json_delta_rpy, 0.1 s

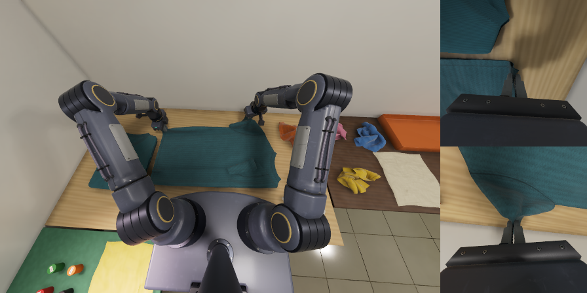R 639 -145 862, 34 10 -94, -28 96 0, 3. L 561 363 813, 12 -1 -99, 99 -1 12, 5. Base. Head 3 60. Camera 41 4 1544, 49 2 -87, 5 -100 0

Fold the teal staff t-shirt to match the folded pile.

{"right": {"position": {"x": -9.3, "y": -0.6, "z": 7.8}, "rotation": {"roll": 0.0, "pitch": 0.5, "yaw": -0.7}, "grip": 0.00}, "left": {"position": {"x": -3.7, "y": 0.5, "z": 3.1}, "rotation": {"roll": 0.0, "pitch": -1.1, "yaw": 0.0}, "grip": 0.06}}
